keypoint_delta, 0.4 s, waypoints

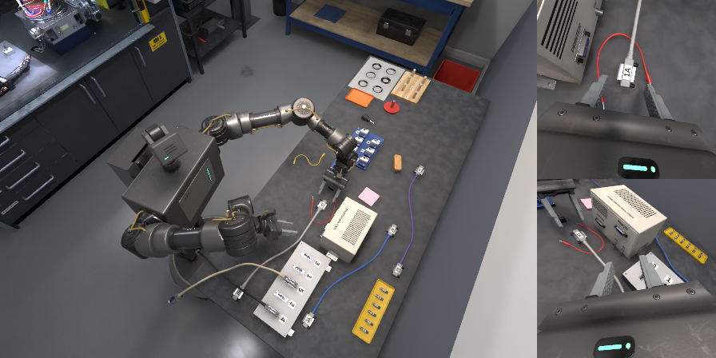R 70 1176 481, 88 48 6, 29 -41 -87, 44. L 251 1280 690, -37 77 -53, -82 0 57, 64. Base. Camera 1332, -2 85 52, 100 2 0

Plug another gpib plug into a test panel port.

R510492537479497546510474579 L500500500 B500500500
